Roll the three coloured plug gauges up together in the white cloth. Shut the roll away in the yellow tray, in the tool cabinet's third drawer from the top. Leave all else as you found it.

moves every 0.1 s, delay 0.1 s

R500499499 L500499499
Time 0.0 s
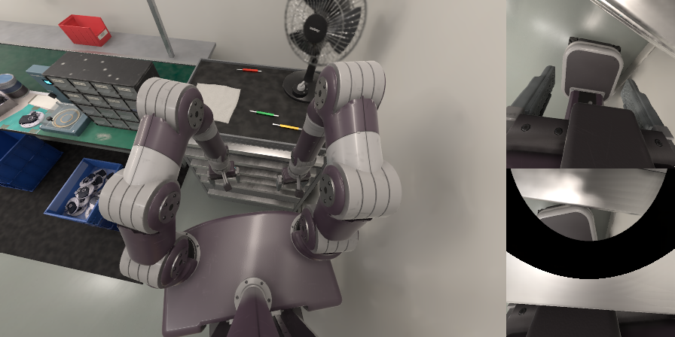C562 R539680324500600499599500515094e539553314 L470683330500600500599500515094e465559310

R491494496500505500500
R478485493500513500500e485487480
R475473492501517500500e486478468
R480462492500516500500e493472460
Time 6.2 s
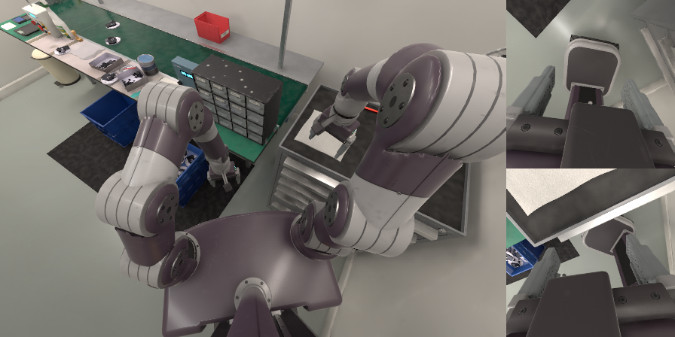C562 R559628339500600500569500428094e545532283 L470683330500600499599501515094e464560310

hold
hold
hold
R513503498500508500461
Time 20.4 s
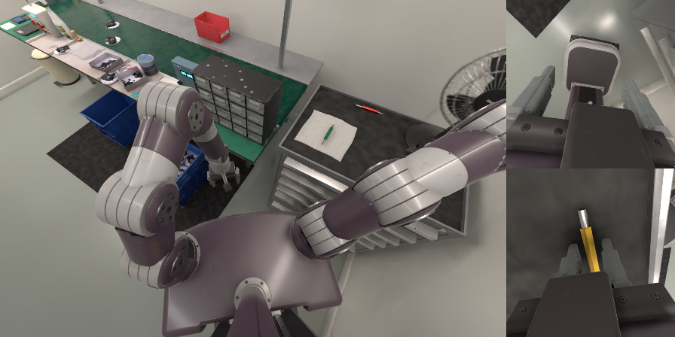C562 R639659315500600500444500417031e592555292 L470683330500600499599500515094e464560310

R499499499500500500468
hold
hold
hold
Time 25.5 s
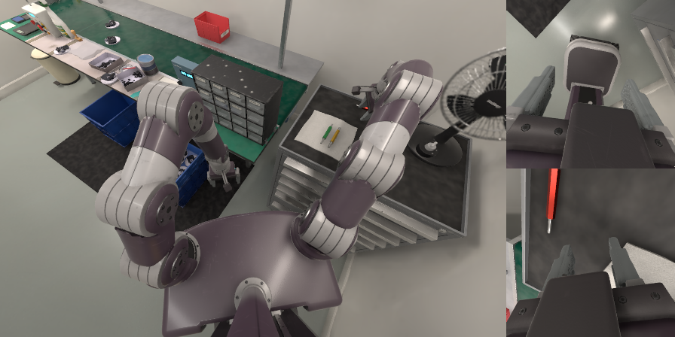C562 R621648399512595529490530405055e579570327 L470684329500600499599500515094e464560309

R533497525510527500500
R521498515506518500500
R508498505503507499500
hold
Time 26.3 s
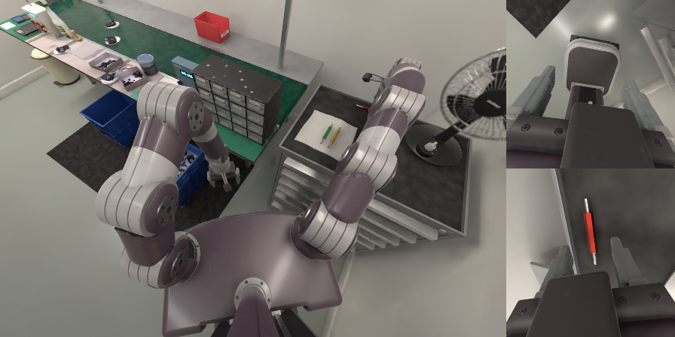C562 R633649408522591534459540418037e583583332 L470683330500600499599500515094e465560310

R504519507
R503513504
R501507502501500500468
R500503500
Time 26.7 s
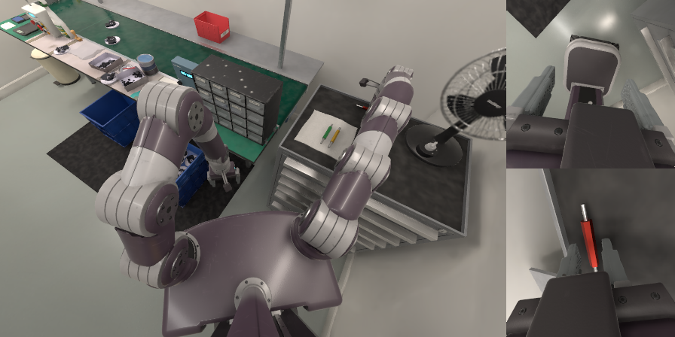C562 R634656411522592533458540418032e584590334 L470684329500600499599500515094e464560309

R499505499
R500502500
hold
hold
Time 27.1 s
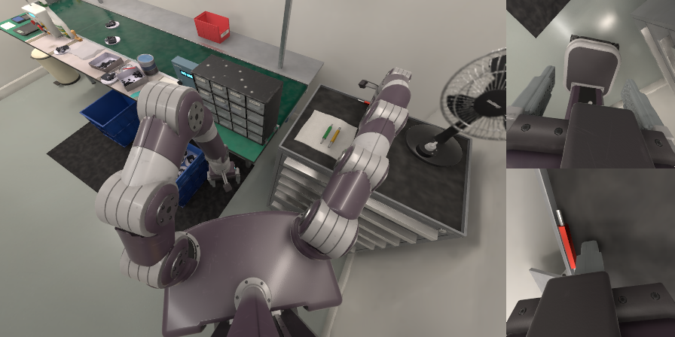C562 R635658411522591534458540419000e585593334 L470684329500600499599500515094e464560309

hold
hold
R499487504506503499500
R501476509512505497500
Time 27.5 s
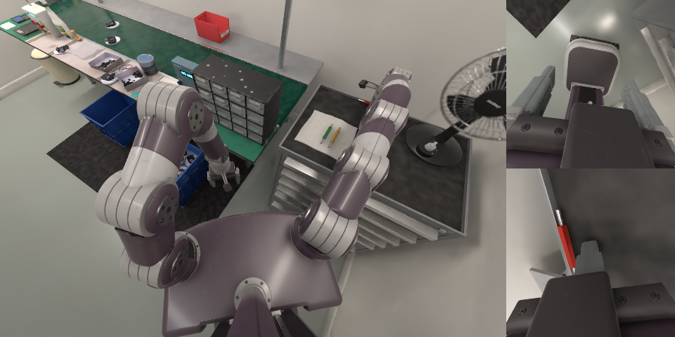C562 R635658412522591535458541419000e585590334 L470683329500600499599500515094e464560309

R507478518514504495500
R514491525513502493500
R514505524510501494500
R510513517506500497500
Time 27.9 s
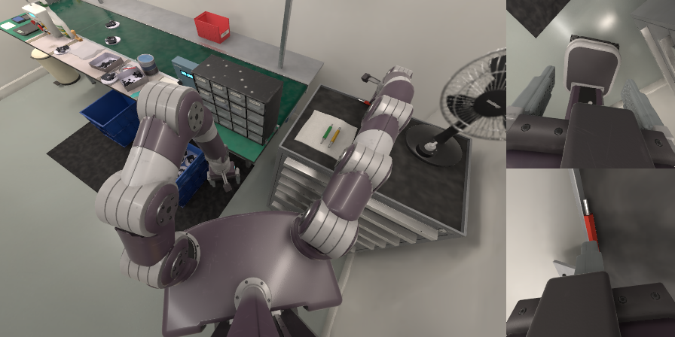C562 R639652421531581549457558431000e585593335 L470683330500600499599500515094e465560310

R505512508
R501507500
R497501495500500500500
R494501491498500501500
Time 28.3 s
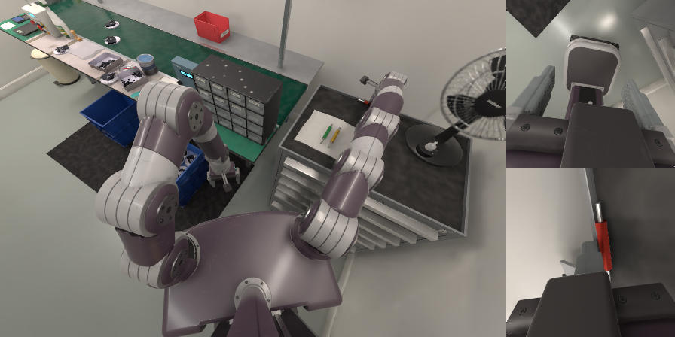C562 R641656424532579552458561433000e585600335 L470684329500600499599500515094e464560309

R493503489496500502500
R492503487495500503500
R490502484494500504500
R488500482493500504500
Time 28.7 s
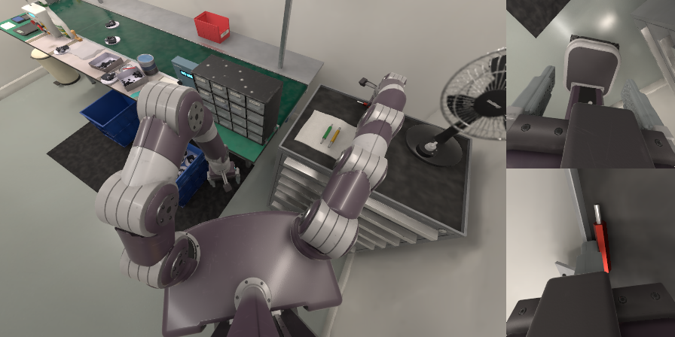C562 R639658420530582548457557430000e585595335 L470684329500600499599500515094e464560309

R487499479492500505500
R486499477491500505500
R486499477491500505500
R485499477492500505500
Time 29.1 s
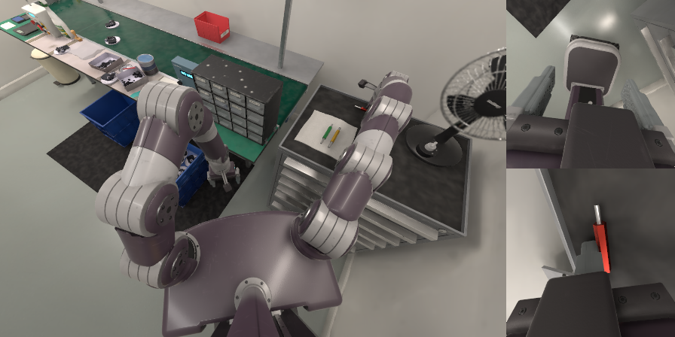C562 R633658411523590538453544424000e583586333 L470684329500600499599500515094e464560309

R485499477492500506500
R486499477492500505500
R489499482493500504500
R492497488
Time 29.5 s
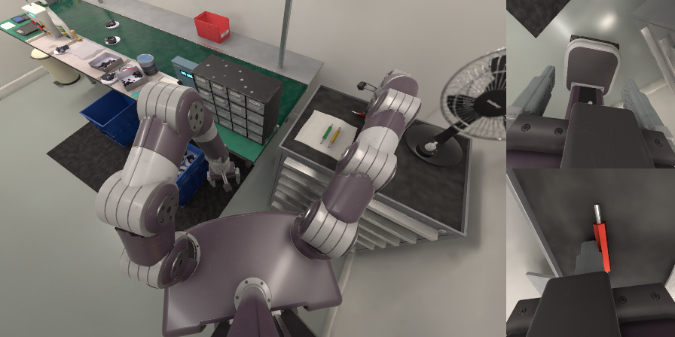C562 R628658403517594529450534420000e583581331 L470684329500600499599500515094e464560309

R496486495497500502500
R498474497
R495472492498500501500
R491477485498500501540
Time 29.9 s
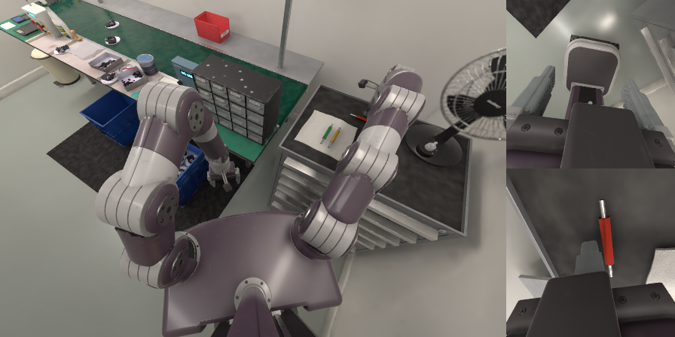C562 R626652400515596524449528418000e581576329 L470684329500600499599500515094e464560309

R489486482497500501540
R490493484497500501540
R493498491
hold
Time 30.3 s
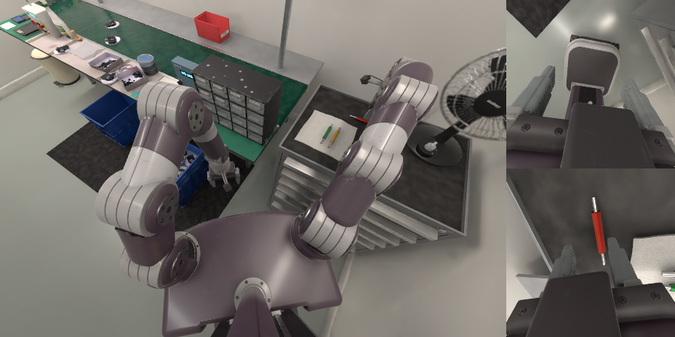C562 R623647394514597521449525418046e579569326 L470683329500600499599500515094e465560309

hold
hold
R499498498
hold
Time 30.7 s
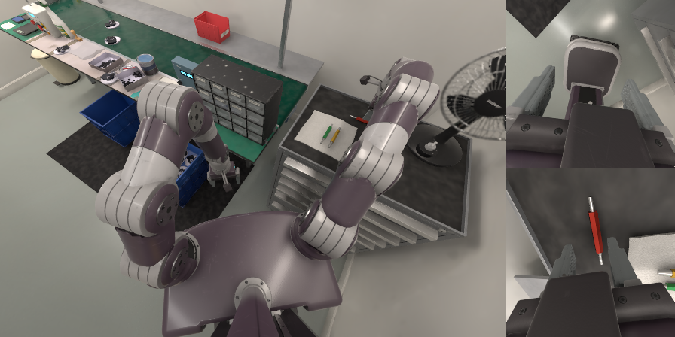C562 R622647394513597520449524417046e579569326 L470684329500600499599500515094e464560309

hold
hold
R499509497499499501483
R499519496497499502500
R500524498
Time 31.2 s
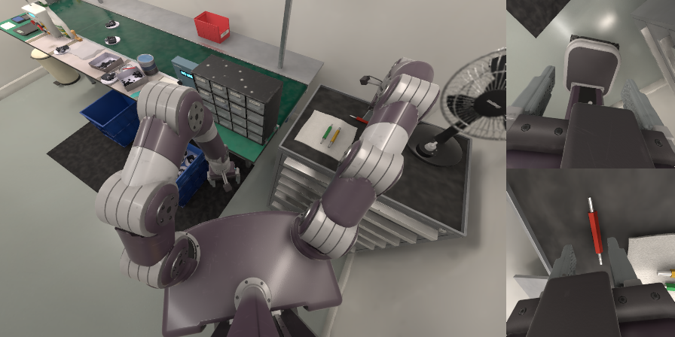C562 R622650393512597519450523417029e580572327 L470683329500600499599500515094e465560309

R501522500
R500516500
R500508500
hold
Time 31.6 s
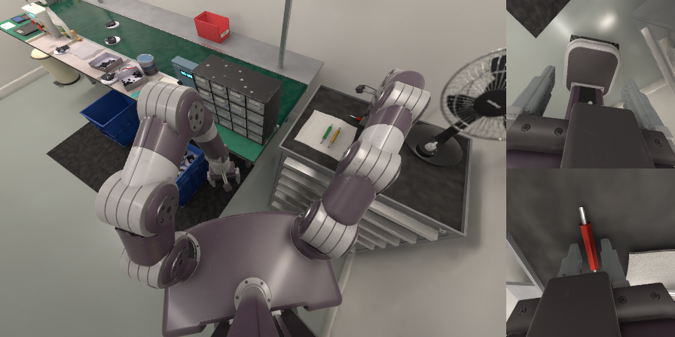C562 R623658393511598517449521416029e581576329 L470684329500600499599500515094e464560309

hold
hold
R499500499500500500471
hold
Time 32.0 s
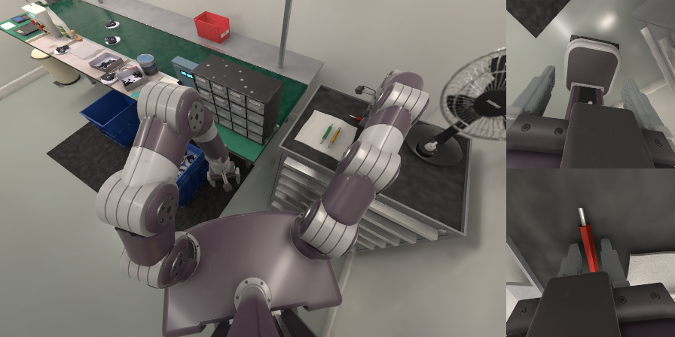C562 R623659394511598517449521416017e581576329 L470684330500600499599500515094e465560309

hold
hold
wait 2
R496483496500494500500
R492468492500487500500
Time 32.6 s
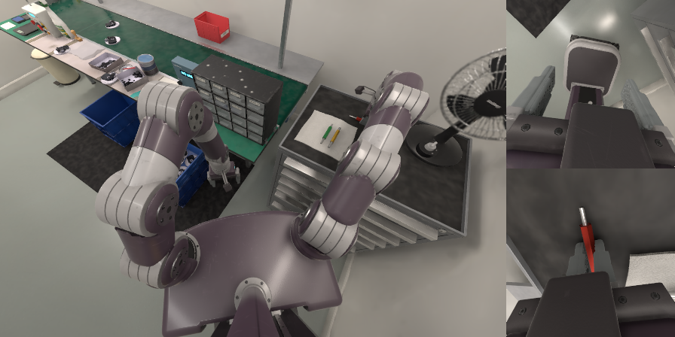C562 R622657393511598518452521415013e581574328 L470684329500600499599500515094e464560309

R487467487499481500500
R482479483497476499500
R479490482495472499500
R477497481495471499500
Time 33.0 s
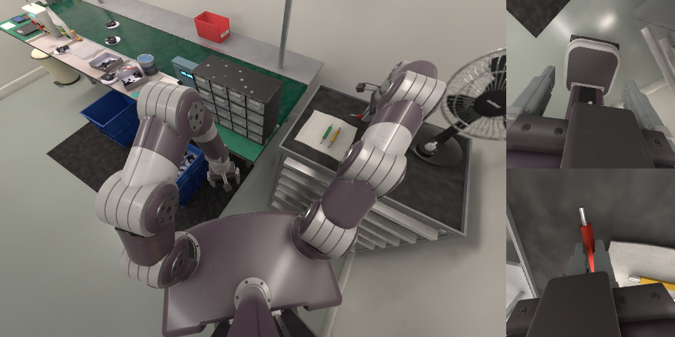C562 R617648388507598518477519404013e579566324 L470683329500600499599500515094e464560310

R475499480495470499500
R474500479495470499500
R474499479494470499500
R475500480494470499500
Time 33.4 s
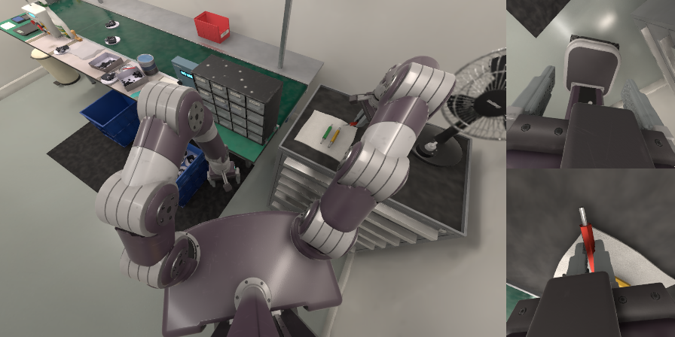C562 R606648379501599512525511404013e573558320 L470683329500600499599500515094e464560309

R475500480495470499500
R475500480495470499500
R477502481495470499500
R479506483495471499500
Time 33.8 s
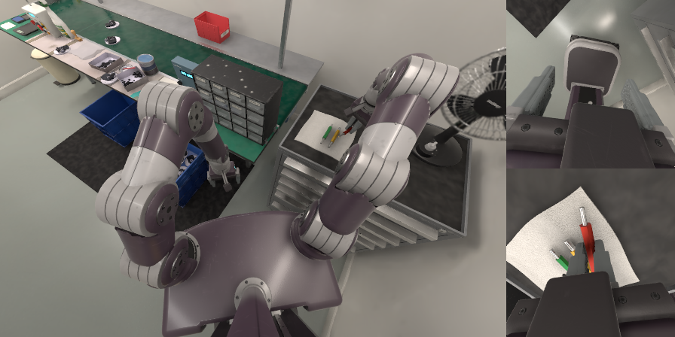C562 R597649372499600506560505420013e569555317 L470684329500600499599500515094e465560309

R483515487496475499500
R487522491496480499500
R492518496498488499500
R496509498499496500510
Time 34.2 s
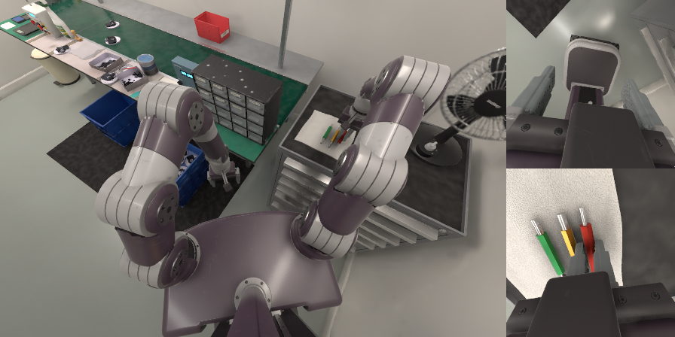C562 R591656368500600500583500444013e567555318 L470683330500600499599500515094e465560309

R499502498500500500509
hold
hold
R499497499
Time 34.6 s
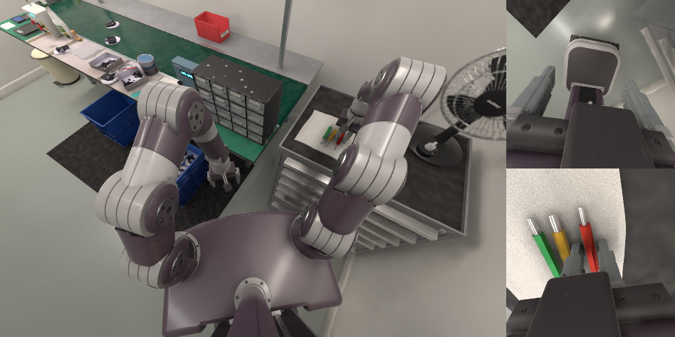C562 R591658368500600500584500445023e567556319 L470683330500600499599500515094e465560309

R499491499
R501484498501500500503
R506481494502500502500
R512484490503500505506
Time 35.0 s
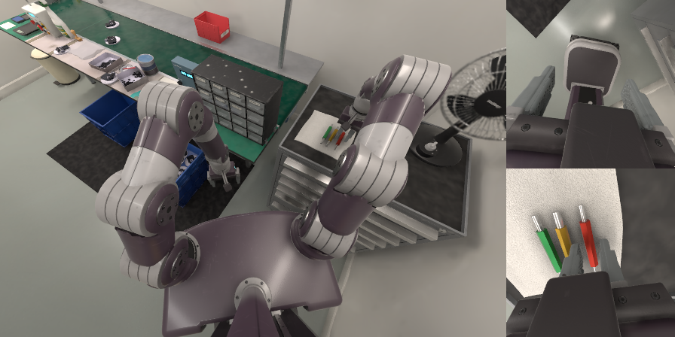C562 R591653367499600501584501445026e566554317 L470684329500600499599500515094e465560309

R519493486504500507500
R522502485505500507500
R514504490
R504501495501500501500
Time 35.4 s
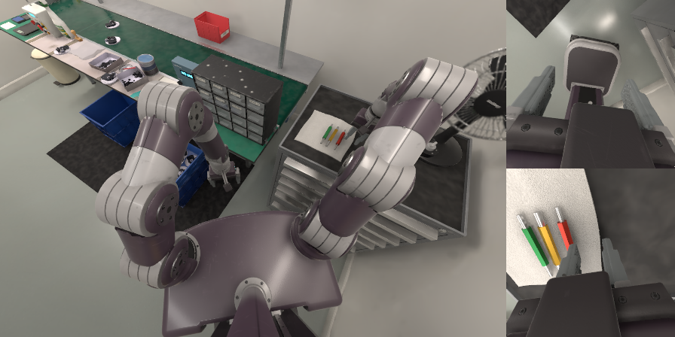C562 R599652362490599507583512445032e573553312 L470683330500600499599500515094e464560310

hold
hold
R500509499
R502518498
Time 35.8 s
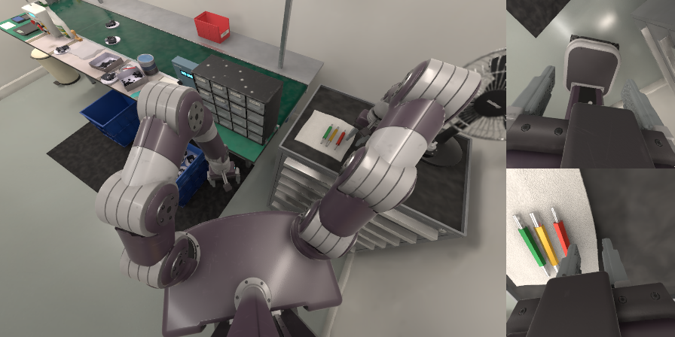C562 R599653362490599507583512446032e574554313 L470684330500600499599500515094e465560310

R502518498
R500512499500500500494
R497506499
R495501501500500500490
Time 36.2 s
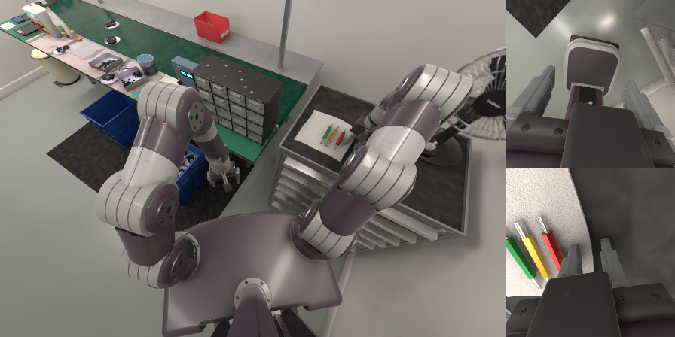C562 R600659362490599506583512445026e575557315 L470683330500600499599500515094e464560310

R494501501
R495501502501500500494
R496501501
R496501501500500500493
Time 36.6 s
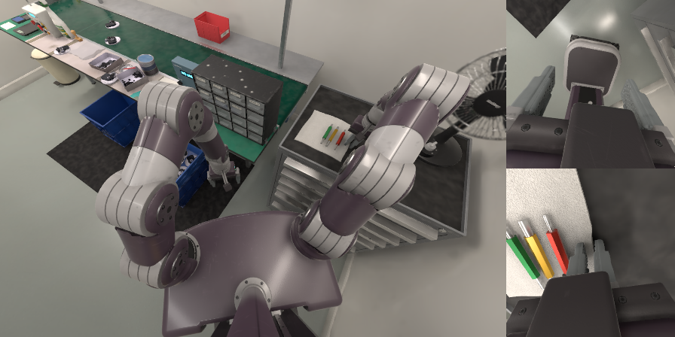C562 R599659363490599507583512446013e574557315 L470684330500600499599500515094e465560310

R495501501500500500493
R495502501
hold
R496500500
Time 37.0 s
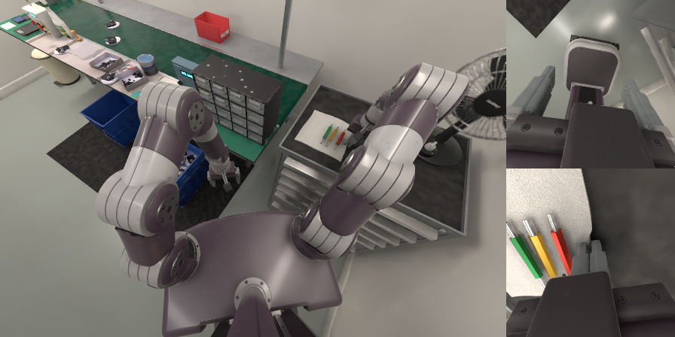C562 R598659363490599507583512446006e574557316 L470684330500600499599500515094e465560310

R493490503498500498490
R489480506497500496500
R484475508496500494500
R481475510496500494500
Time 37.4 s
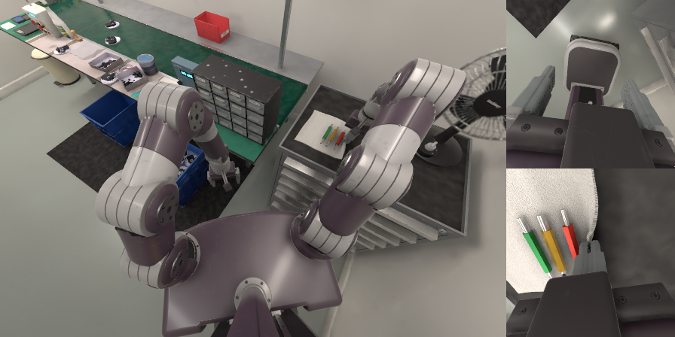C562 R595654365494600504583507445002e571555315 L470684330500600499599500515094e464560309

R477481512497500496500
R475488515498500497500
R474497516
R475505515
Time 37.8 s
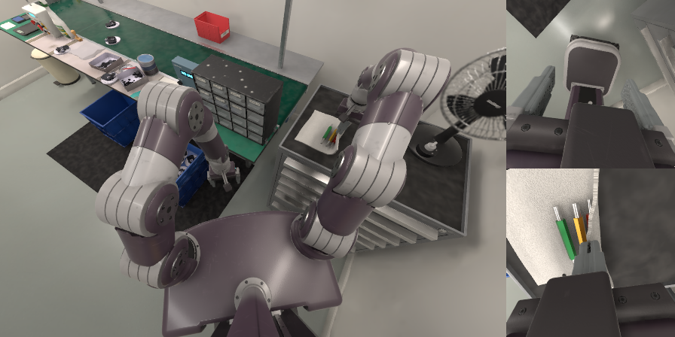C562 R585647371500600500584500445002e563552317 L470683330500600499599500515094e465560310

R477510514
R480511512
R487508507
R493504503501500500522
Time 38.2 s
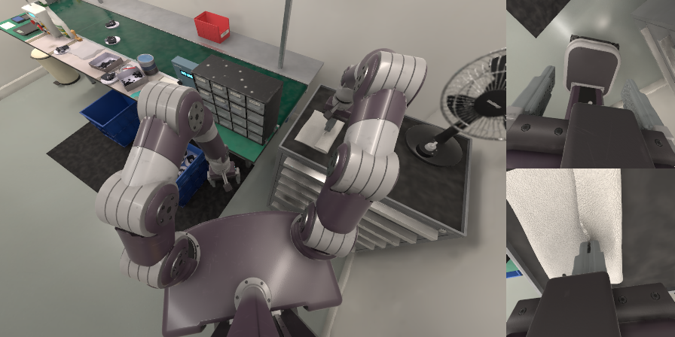C562 R576652377500600500584500445002e559555322 L470684329500600499599500515094e465560309

hold
hold
hold
R498497500500500500509
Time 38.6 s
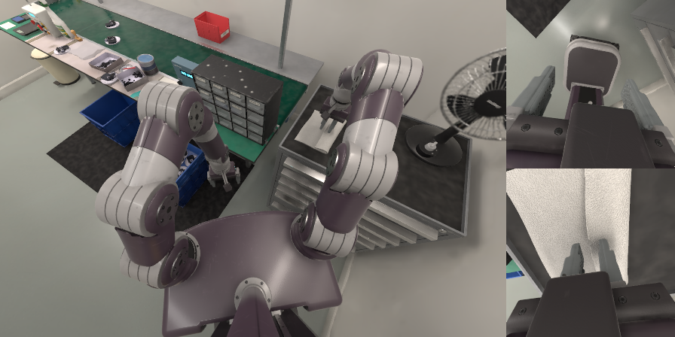C562 R576653378500600500584500445024e559555322 L470683329500600499599500515094e465560309

R492488503500500498500
R485481508501500496500
R475485514502501491500
R467496520503501488500
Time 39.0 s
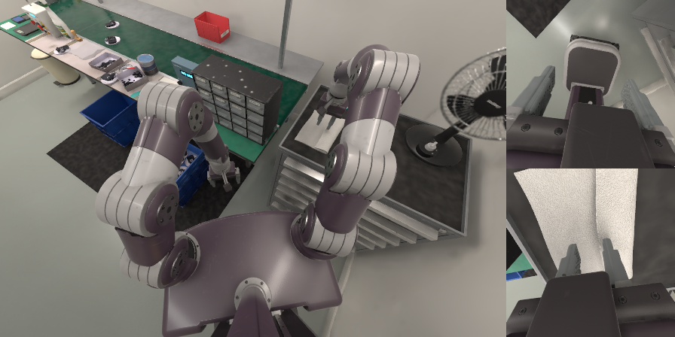C562 R570647381507600501583495445033e553554322 L470683330500600499599500515094e464560309

R464507523502500490500
R466513521501500495500
R479510512
R492504504501500500500
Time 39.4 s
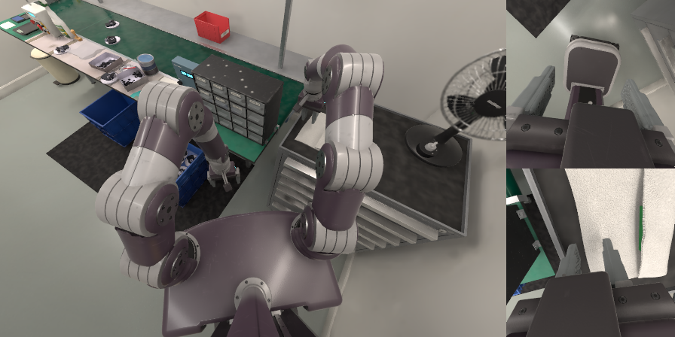C562 R558651389517599503582487444033e545559328 L470684329500600499599500515094e465560309

hold
hold
hold
R500499499
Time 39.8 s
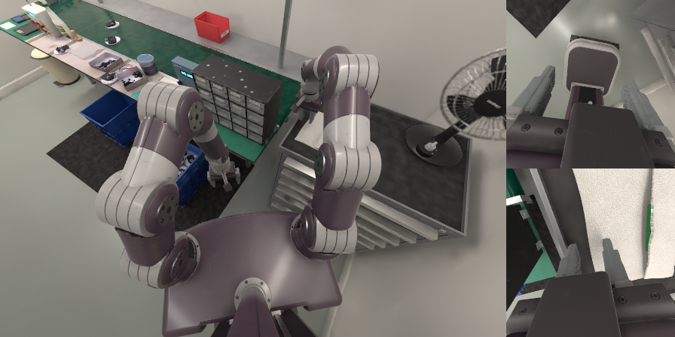C562 R557652390516599503582488444033e545559328 L470683329500600499599500515094e465560309

hold
hold
hold
R499509499498500501500
R498518500496500503500
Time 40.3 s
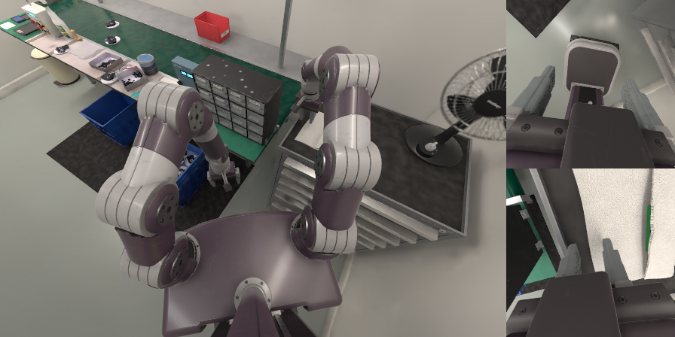C562 R557652390516599503582488444033e545560329 L470683329500600499599500515094e465560309

R499519501496500502500
R500513500498500501493
R501506498500500500500
R501501496501500500494
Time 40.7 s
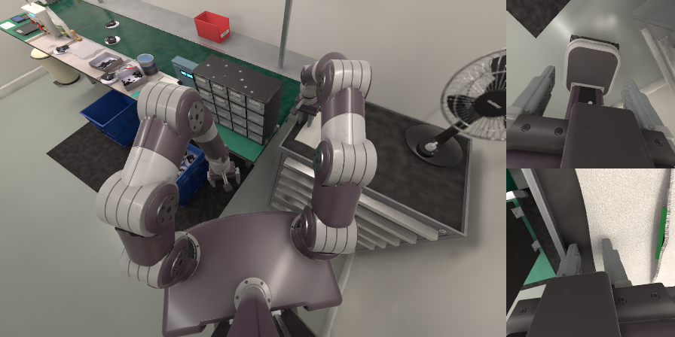C562 R557659390514599498583488445026e546564332 L470684329500600499599500515094e465560309

R503501496
R503501496500500500493
R504501496
R503501496500500499493
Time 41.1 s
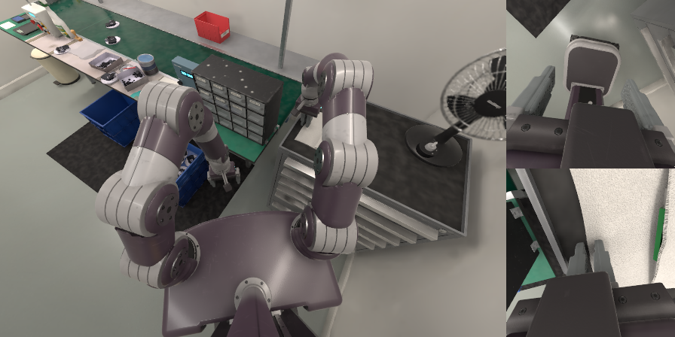C562 R558659389513599499582488445013e547563332 L470684329500600499599500515094e465560309

R503501496500500499493
R503502496
hold
R502499498500500501500 L501501502501499500460
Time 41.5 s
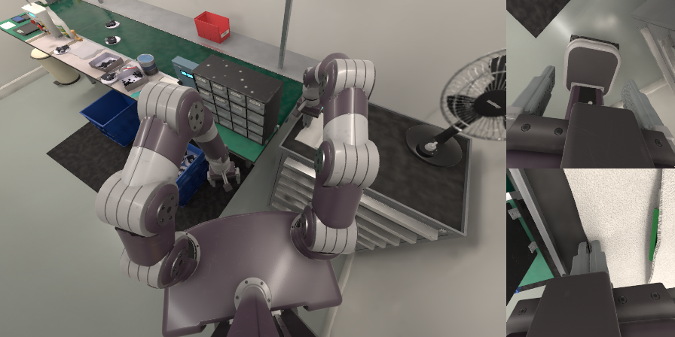C562 R560659389514599499582488445005e547563331 L470684330500600499599500515094e465560310

R504489496500500503500 L506508514506496498460
R508478493501499505500 L511516527512493496461
R512470491503499505495 L512520532515490495500
R514468489504500505500 L511521530515489494500
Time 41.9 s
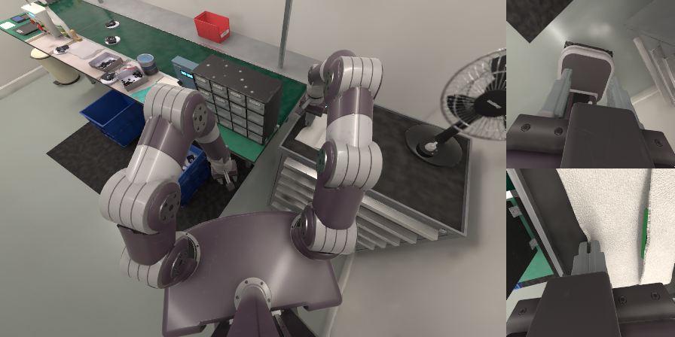C562 R561655387510599500583491445003e549560329 L473687335502600508598496521050e466563311

R517470486504500504500 L511521526515489493500
R521475484503500502500 L511522522514490492500
R526482482502500501500 L513526514512493490500
R528489480 L516531506510496489500
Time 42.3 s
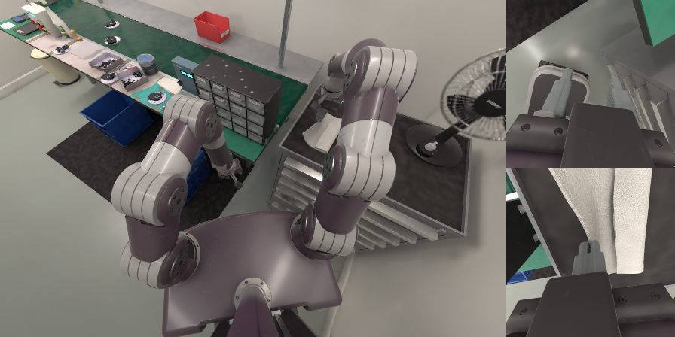C562 R570642381504600506583500445002e555550318 L478698348510595530592480534050e469578318

R528499480498500501500 L523534495508500487500
R527509481496500502500 L528536485505503484500
R524518483495500502500 L531533479502504482500
R520522486496500502500 L531528478501504481500
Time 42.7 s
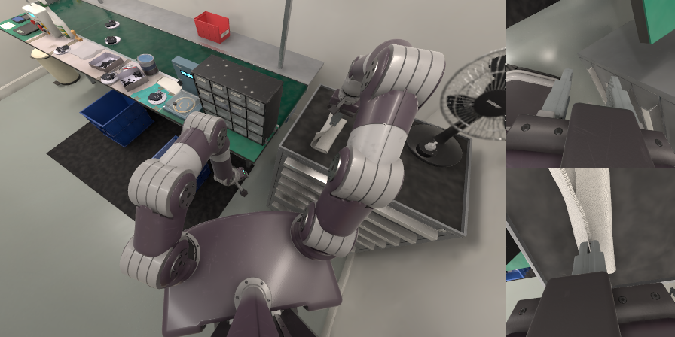C562 R580642375502600504584501445002e559549316 L487711347525589538587462532050e471591321

R515523488 L531522480500503480500
R512521490 L531517482500503480500
R507514493500500500500 L530512486500503480500
R503506496500500500520 L530509489500503480500
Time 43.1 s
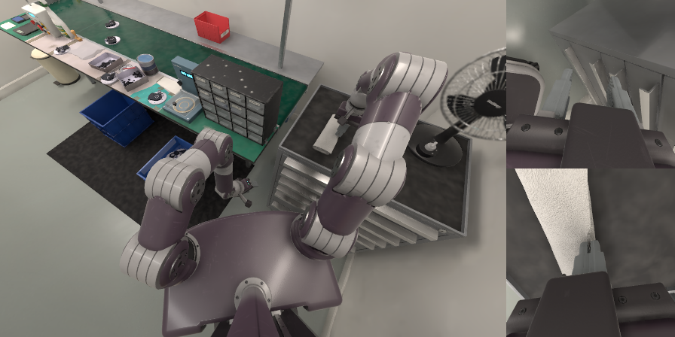C562 R588653369500600500584500445002e565554318 L502722338552578536573438528050e473610321

L529505492500504480500
R499499499 L528502495501504480500
R499494499 L527500496501504480500
R498488499 L526497497501504481500
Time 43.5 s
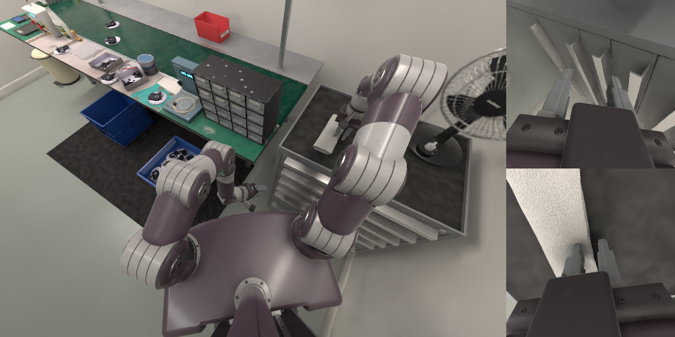C562 R589654369500600500584500445022e565554318 L514725336572560534555420525050e474623321

R495483501 L524494498502504481500
R492482504500500500508 L523493498502505481500
R486487508 L521491497502506481500
R482494510500500500540 L519489496502507481500
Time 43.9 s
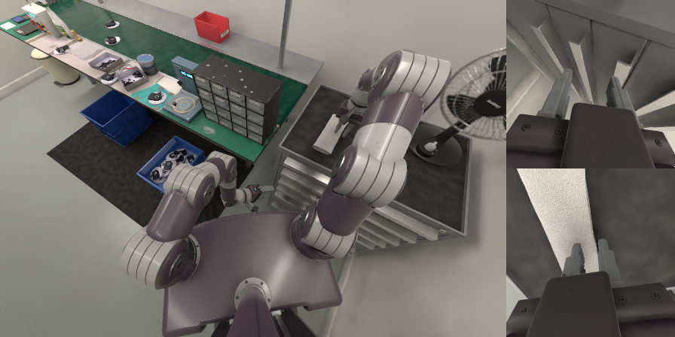C562 R587648370500600500584500445031e563552317 L523723336586541530536409521050e474631319

R482500510500500500540 L517488496502507482500
R486502508500500500518 L515488495502507483500
R492501504 L509491495501505489500
hold
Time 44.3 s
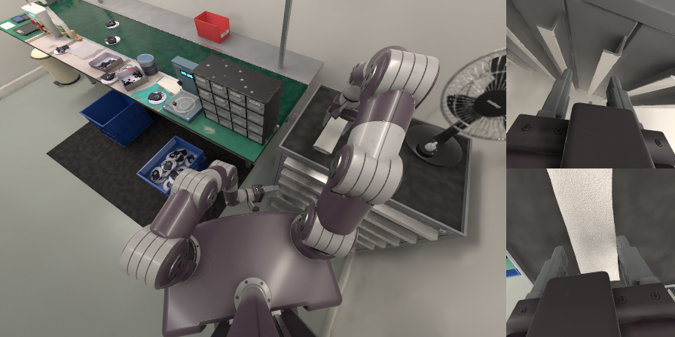C562 R581647374500600500584500445076e561553319 L531719334596517522514402517050e473641317

hold
hold
hold
hold
